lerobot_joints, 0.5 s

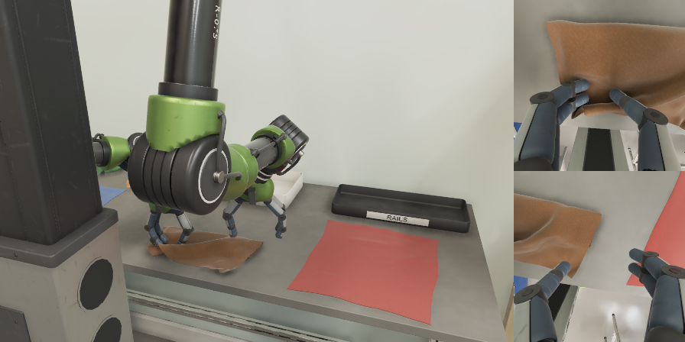R joints 7 -23 110 37 -96 63, 321 -185 87, 17 -1 -99, 30 -95 6, 85, tips 0 -52 146, 12 50 147, -12 50 147. L joints -27 -16 93 40 -63 103, 314 34 19, 0 0 -100, 0 -100 0, 30, tips 0 24 146, 12 -23 146, -12 -23 147. Torso joints 835. Base. Camera -478 -460 566, 88 30 -37, 32 -95 0
{"right_j1.pos": 7.4, "right_j2.pos": -23.3, "right_j3.pos": 110.3, "right_j4.pos": 36.6, "right_j5.pos": -95.8, "right_j6.pos": 62.7, "right_grip.pos": 67, "right_thumb_x.pos": 0.0, "right_thumb_y.pos": -51.7, "right_thumb_z.pos": 145.9, "right_index_x.pos": 11.5, "right_index_y.pos": 50.2, "right_index_z.pos": 146.5, "right_middle_x.pos": -11.5, "right_middle_y.pos": 50.2, "right_middle_z.pos": 146.8, "left_j1.pos": -26.7, "left_j2.pos": -15.7, "left_j3.pos": 92.9, "left_j4.pos": 39.9, "left_j5.pos": -63.2, "left_j6.pos": 102.6, "left_grip.pos": 23, "left_thumb_x.pos": 0.0, "left_thumb_y.pos": 23.8, "left_thumb_z.pos": 145.8, "left_index_x.pos": 11.5, "left_index_y.pos": -22.8, "left_index_z.pos": 146.5, "left_middle_x.pos": -11.5, "left_middle_y.pos": -22.9, "left_middle_z.pos": 146.8, "t1.pos": 834.6, "forward.pos": 0.0, "left.pos": 0.0, "turn_left.pos": 0.0}

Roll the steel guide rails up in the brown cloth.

{"right_j1.pos": 7.4, "right_j2.pos": -23.2, "right_j3.pos": 110.3, "right_j4.pos": 36.6, "right_j5.pos": -95.8, "right_j6.pos": 62.7, "right_grip.pos": 68, "right_thumb_x.pos": 0.0, "right_thumb_y.pos": -52.0, "right_thumb_z.pos": 145.9, "right_index_x.pos": 11.5, "right_index_y.pos": 50.6, "right_index_z.pos": 146.5, "right_middle_x.pos": -11.5, "right_middle_y.pos": 50.6, "right_middle_z.pos": 146.8, "left_j1.pos": -26.8, "left_j2.pos": -17.7, "left_j3.pos": 94.0, "left_j4.pos": 40.2, "left_j5.pos": -62.8, "left_j6.pos": 101.7, "left_grip.pos": 24, "left_thumb_x.pos": 0.0, "left_thumb_y.pos": 24.1, "left_thumb_z.pos": 145.8, "left_index_x.pos": 11.5, "left_index_y.pos": -22.7, "left_index_z.pos": 146.7, "left_middle_x.pos": -11.5, "left_middle_y.pos": -23.4, "left_middle_z.pos": 146.4, "t1.pos": 834.6, "forward.pos": 0.0, "left.pos": 0.1, "turn_left.pos": 0.0}
